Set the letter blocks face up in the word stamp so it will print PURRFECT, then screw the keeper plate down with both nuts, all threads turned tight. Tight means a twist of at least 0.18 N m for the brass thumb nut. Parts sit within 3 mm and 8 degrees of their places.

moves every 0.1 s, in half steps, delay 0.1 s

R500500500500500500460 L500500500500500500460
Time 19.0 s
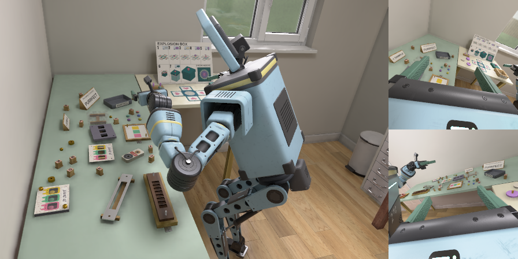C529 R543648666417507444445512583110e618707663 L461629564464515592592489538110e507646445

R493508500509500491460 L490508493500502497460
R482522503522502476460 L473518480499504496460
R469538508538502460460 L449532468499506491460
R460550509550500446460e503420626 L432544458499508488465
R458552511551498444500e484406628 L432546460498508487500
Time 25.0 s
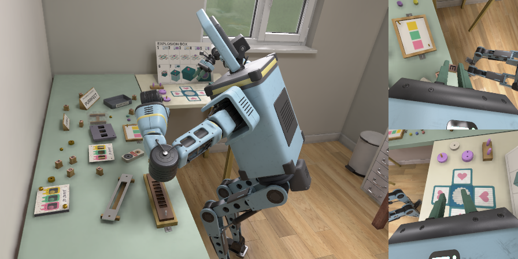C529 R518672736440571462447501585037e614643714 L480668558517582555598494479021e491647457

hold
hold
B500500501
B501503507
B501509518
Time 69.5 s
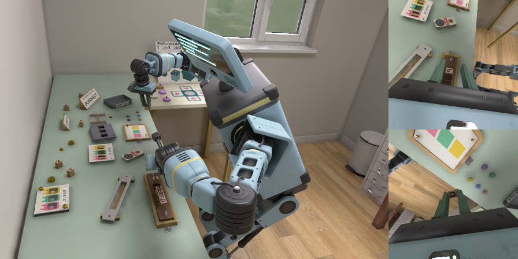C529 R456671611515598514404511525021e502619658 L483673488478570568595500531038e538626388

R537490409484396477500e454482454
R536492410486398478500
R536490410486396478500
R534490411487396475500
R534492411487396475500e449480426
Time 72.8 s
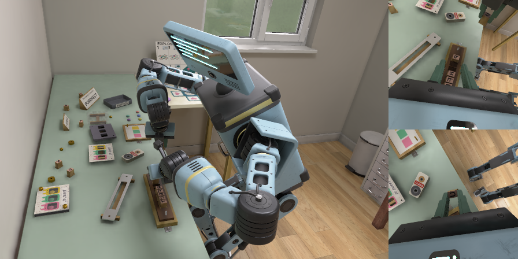C529 R484670518505590543600493501021e460611568 L485673473469570565590500543038e553625380

B517513569
B516511564
B513510555
B510508543
B507505527
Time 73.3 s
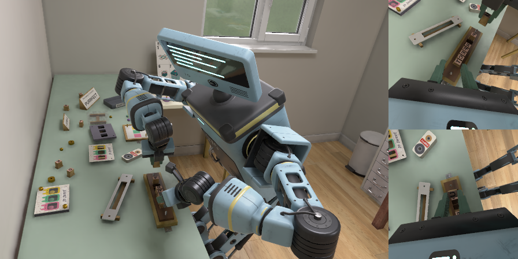C529 R482670490495590544597493524021e448611531 L493673446455570556578500562038e583625371

B503502511
hold
hold
hold
hold
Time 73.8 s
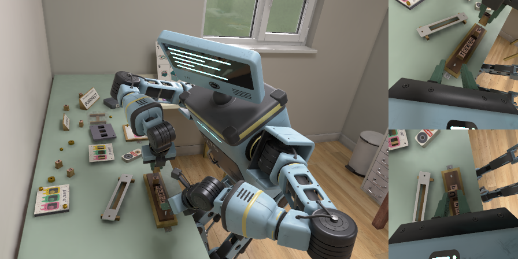C529 R483670482493590543595493530021e446611523 L497673439452570553574500567038e589625370

hold
hold
hold
R502518499
R503536498
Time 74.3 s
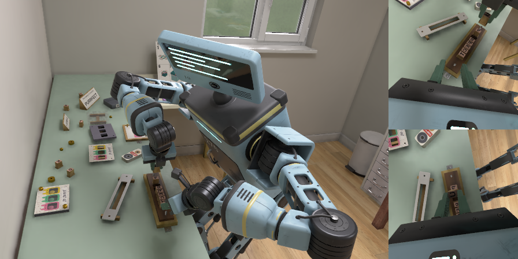C529 R483671482492590543595494530021e446611523 L497673439452570553574500567038e589625370

R503542498
R502534499
R502520499
hold
hold
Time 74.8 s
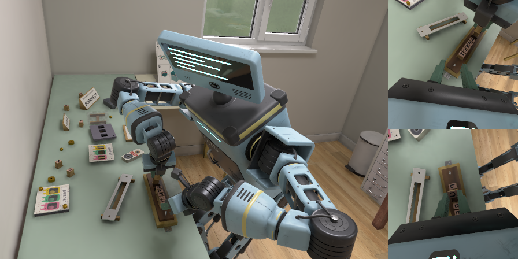C529 R484679482493590543595493530021e446616521 L497673439452570553574500567038e589625370

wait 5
R503510500497500500500
R504522502
R502530503
R501532502
R500526500e499510498
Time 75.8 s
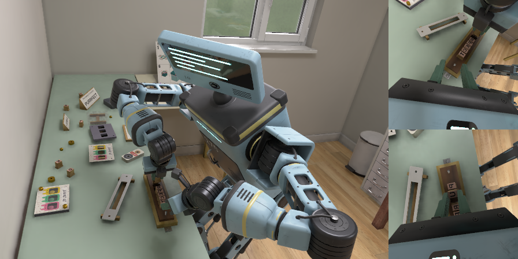C529 R484683482493590542595494530021e445618521 L497673439452570553574500567038e589625370

R499518498e502502496
R498508494
R497502492
R496504495497500500500
R499506498493500500500
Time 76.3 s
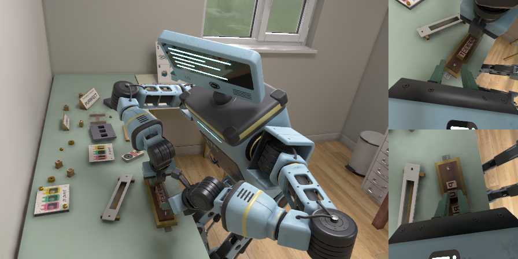C529 R484687481493590542595494530021e446620520 L497673439452570553574500567038e589625370

R501508502485500503500
R502508503479498505500
R502504503485500503500
hold
R500500500500500500500
